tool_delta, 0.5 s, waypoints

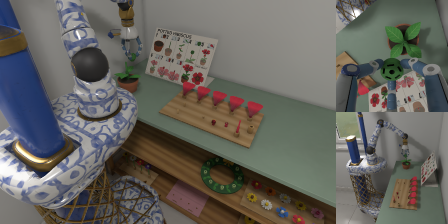R -189 442 1059, 1 100 1, 8 -1 100, 38, tips 0 -26 146, 23 13 146, -24 14 146. Camera 669, 0 61 79, 100 0 0

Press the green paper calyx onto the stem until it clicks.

R544527482500501493486t500510497i489493496m513493495
